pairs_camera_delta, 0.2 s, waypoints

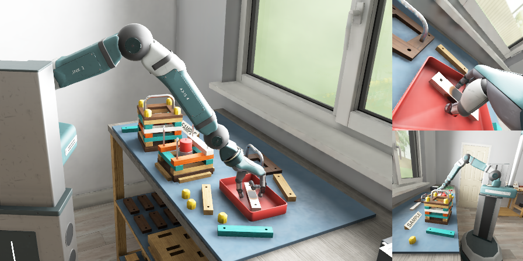R 176 201 1310, 2 93 36, 100 -4 4, 28, tips 15 16 125, 15 75 125, 6 44 74. Base. Camera 714, 3 -92 -38

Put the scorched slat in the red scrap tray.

position x=+1 y=-15 z=-6 rotation rx=+0.1 ry=+0.0 rz=-0.2 grip=-2 thumb thumb_x=+0 thumb_y=+2 thumb_z=+0 index index_x=+0 index_y=+0 index_z=+0 middle middle_x=+0 middle_y=+0 middle_z=+0 | base forward=+0 left=+0 turn_left=+0.0
